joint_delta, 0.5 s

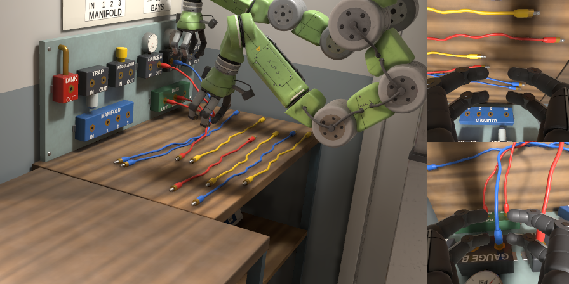R joints -4 53 44 14 55 -141 -27, 680 -157 209, 1 0 -100, 7 100 0, 23, tips 19 -19 131, 18 19 131, -18 19 131, -18 -19 131. L joints 1 -45 83 92 59 -147 -32, 432 201 138, 31 0 -95, 0 100 0, 23, tips 19 19 131, 18 -19 131, -18 -20 131, -18 20 131. Torso joints 700. Base. Camera -218 1524 589, 40 -86 -32, -89 -45 9

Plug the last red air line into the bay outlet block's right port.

R472121980481557432885499t500500500i500500500m500501500r500500500 L500500500499500500500501t499500500i500499500m500499500r500501500 B500500500
